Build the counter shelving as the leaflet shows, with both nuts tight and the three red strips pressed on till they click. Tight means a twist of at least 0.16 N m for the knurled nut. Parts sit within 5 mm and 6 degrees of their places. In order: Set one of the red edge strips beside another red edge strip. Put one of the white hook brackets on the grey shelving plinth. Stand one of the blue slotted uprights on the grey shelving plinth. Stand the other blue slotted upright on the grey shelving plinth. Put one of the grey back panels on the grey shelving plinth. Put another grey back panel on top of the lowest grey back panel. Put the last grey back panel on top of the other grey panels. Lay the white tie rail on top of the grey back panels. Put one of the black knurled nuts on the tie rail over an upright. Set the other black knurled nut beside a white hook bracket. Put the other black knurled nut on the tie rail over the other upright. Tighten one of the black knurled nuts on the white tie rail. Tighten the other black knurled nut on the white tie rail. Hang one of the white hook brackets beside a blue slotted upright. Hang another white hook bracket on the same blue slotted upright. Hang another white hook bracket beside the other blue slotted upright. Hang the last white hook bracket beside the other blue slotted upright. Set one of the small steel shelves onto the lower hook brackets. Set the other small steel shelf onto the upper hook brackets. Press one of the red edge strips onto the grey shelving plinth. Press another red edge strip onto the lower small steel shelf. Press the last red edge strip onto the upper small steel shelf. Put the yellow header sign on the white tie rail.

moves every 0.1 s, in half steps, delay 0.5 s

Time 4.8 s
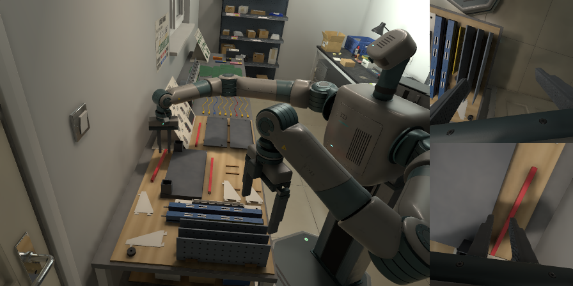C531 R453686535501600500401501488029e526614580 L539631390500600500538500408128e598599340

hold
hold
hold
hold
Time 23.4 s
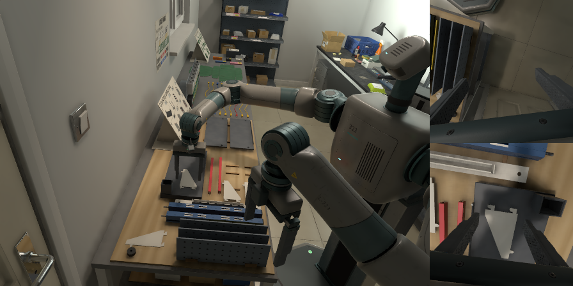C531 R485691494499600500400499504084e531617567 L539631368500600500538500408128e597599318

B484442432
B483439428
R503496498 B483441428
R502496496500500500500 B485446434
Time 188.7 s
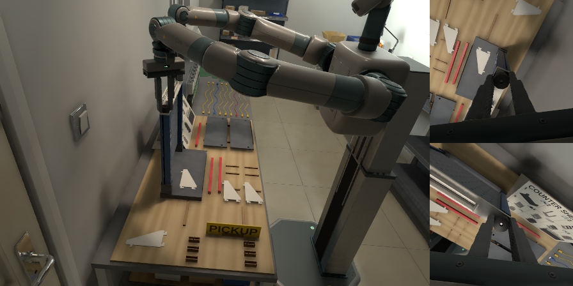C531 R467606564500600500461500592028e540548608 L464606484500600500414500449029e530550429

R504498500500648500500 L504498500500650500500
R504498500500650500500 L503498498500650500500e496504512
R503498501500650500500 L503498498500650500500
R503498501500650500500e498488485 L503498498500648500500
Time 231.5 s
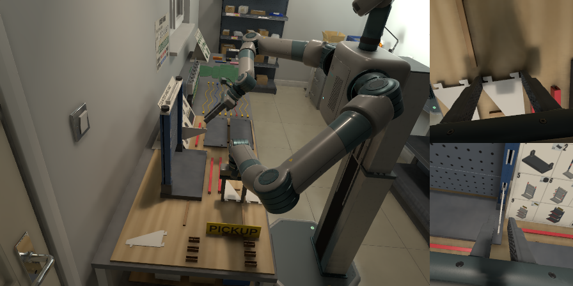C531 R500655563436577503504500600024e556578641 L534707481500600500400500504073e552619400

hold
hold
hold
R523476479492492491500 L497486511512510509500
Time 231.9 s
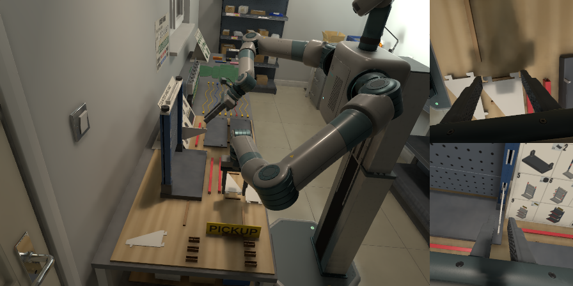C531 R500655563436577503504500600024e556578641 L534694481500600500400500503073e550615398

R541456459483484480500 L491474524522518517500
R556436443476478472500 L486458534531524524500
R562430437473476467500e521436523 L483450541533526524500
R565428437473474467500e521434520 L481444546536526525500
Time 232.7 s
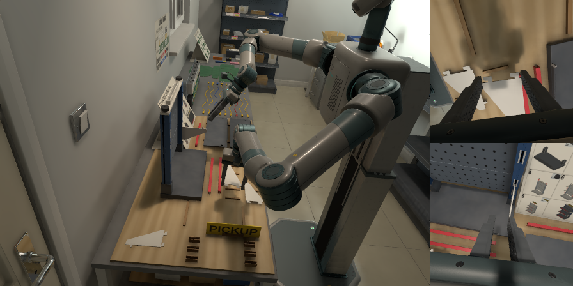C531 R505648557444583491497509600024e558574644 L532688484492599511401491512073e551611395

R567422436472474465500 L480434552534526526500
R567420436472474465500 L482432551536526525500
R563424441473476467503e497486495 L482432551536526525500
R547444458480482475500 L483432550536526525500
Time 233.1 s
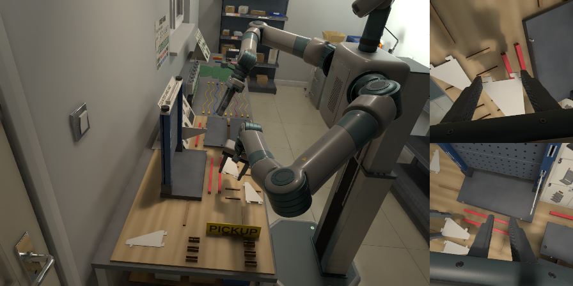C531 R515637547463589472486525596028e561564647 L528679492482593532406474524073e555609388

R528468476487490487494 L484432547534526526500
R513488490494496494500 L486436546534528526500
L487436545536526525500
L490442541536526525500
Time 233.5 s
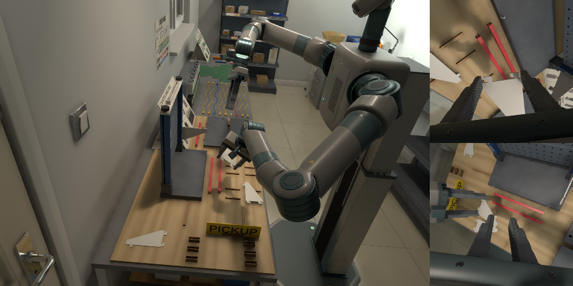C531 R526625537485588455479542588029e563559648 L525668501476582552415456531073e559608383

L491448536535526523500
L495464522525518518500
L497478511
L500490504
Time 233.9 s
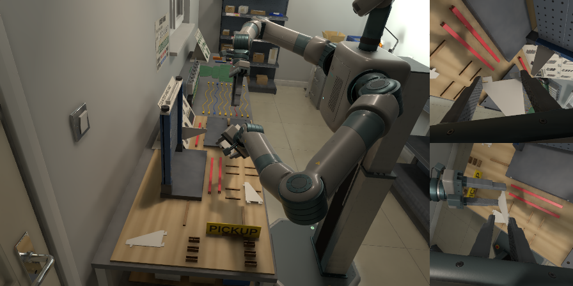C531 R530620533495585448478550584025e563558648 L522658508475567570428439533073e562607380

hold
hold
hold
hold
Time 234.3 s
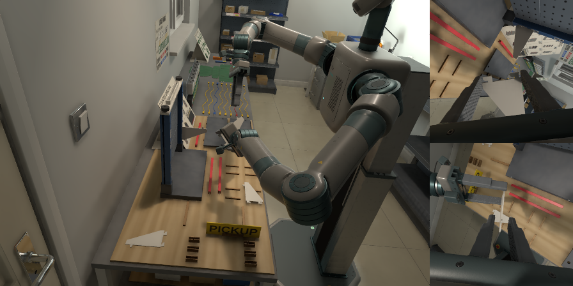C531 R530620533496585448478550584025e563558648 L521651513478552583439427530073e563605378

R502500499
L505498501
R502502499
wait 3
R501522486
R500548469
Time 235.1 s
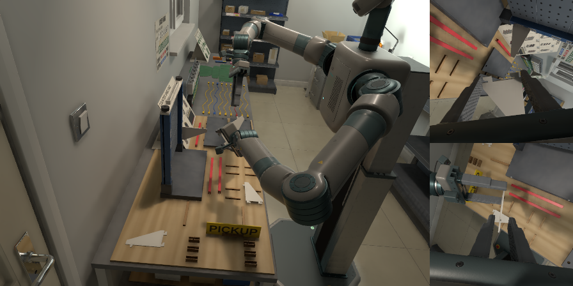C531 R530620533496585448478550584025e563558648 L520650514478550584441425529073e563605378

R499570456
R499578452499500498500
R498578450
R500576453
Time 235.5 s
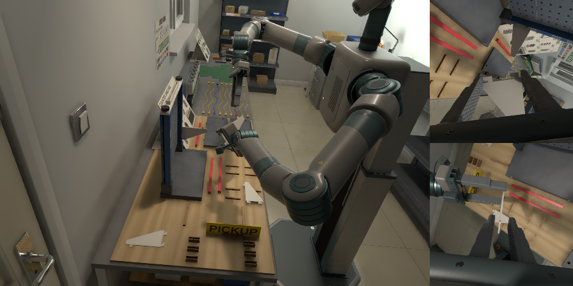C531 R530620533495585448478550584025e563559648 L521650514478550584441425529073e563605378

R500564458e468538463
R500550469e475528466
R500530481
hold
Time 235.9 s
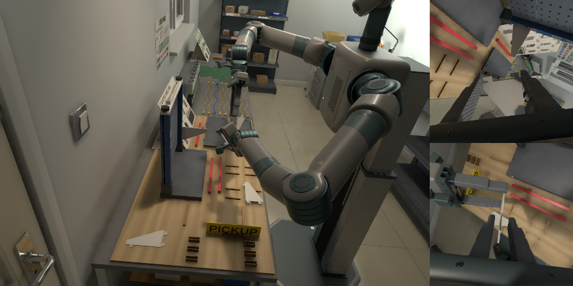C531 R529631526496585448478550584025e558563643 L520650514478550584441425529073e563605378

hold
R503498501500500500475
R503498501
hold
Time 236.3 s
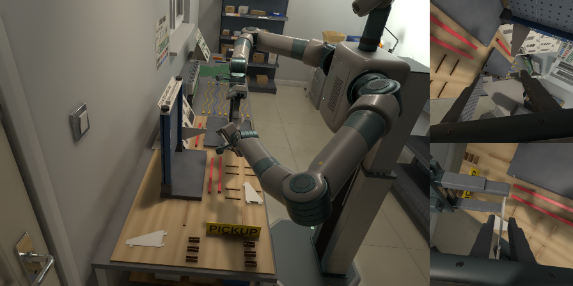C531 R529642520497585448479551584025e552570637 L521650514478550584441425529073e563605378

hold
hold
hold
L503498501500500500517
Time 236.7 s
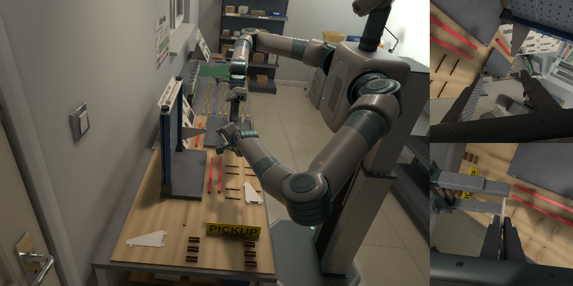C531 R529643519496585448479551584003e551571636 L521650514478550584441425529073e563605378

hold
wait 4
L505492490
L511478468
L517466447
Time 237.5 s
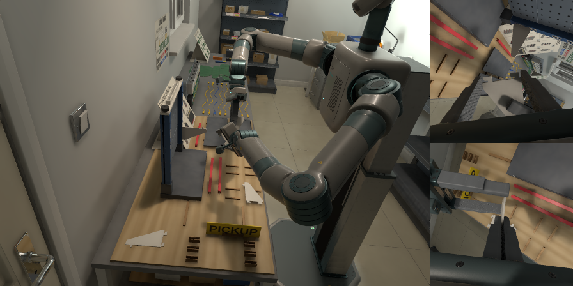C531 R529643519497585448479550584002e551571635 L521650514478550584440425529078e563605378

L521458434
L519464442
L512474465
hold
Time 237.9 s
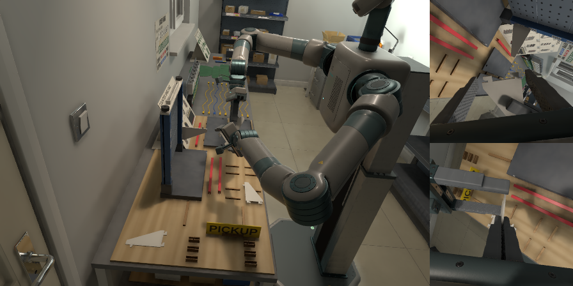C531 R529643519497585448479550584002e551571635 L521650514478550584440425529090e563605378

hold
hold
hold
R477494528507508512500
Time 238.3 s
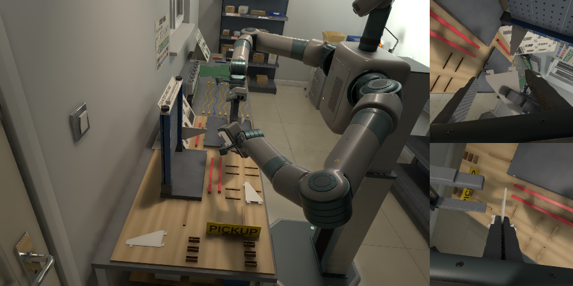C531 R529643519497585448479550584002e551571635 L523644503478550584440425529090e569597370

R451490555516516523500
R429488580524522532500
R424486590527524533500e516462518
R420484593528526535500e513464513
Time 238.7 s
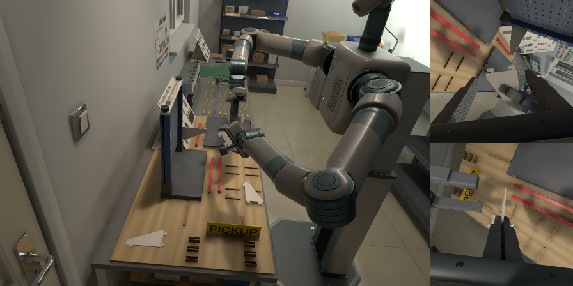C531 R529643519497585448479550584002e551571635 L523643502478550584440425529090e570595368

R420482593528526535500e511470510
R422482592528526535500e508478505
R422482592528526535500e505484504 Le494494501
R422482592528526535500e502486499 L503498501
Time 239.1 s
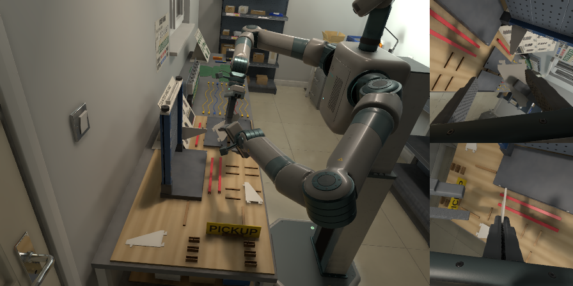C531 R521642527483588456480541589002e553568638 L523643502478550584440425529090e570595368

R422480592528524535500
R423478593528524535500
R427478588527524533500
R449484566520518525500
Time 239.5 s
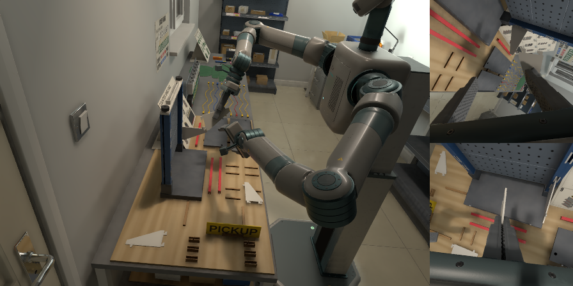C531 R508640542461588474488523596002e555563640 L523643502478550584440425529090e570595368

hold
R492496514
hold
hold
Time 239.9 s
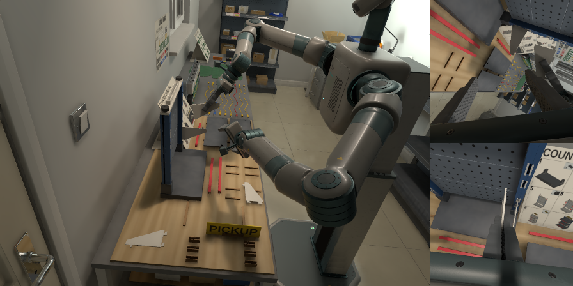C531 R495637557443582493498507600002e556561641 L523643502478550584440425529090e570595368

R488496503
R474496504501502502500e492494491
R470496504
R477496505
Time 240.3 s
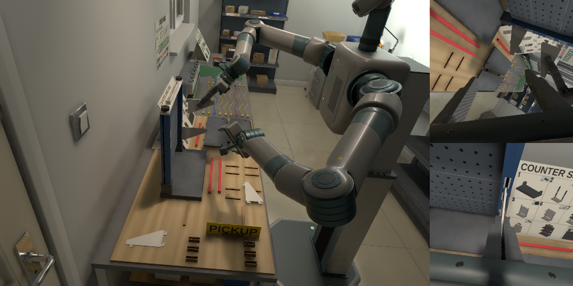C531 R490636563436577502504500600002e556562640 L523643502478550584440425529090e570594368

R489496502
hold
R494496501
hold
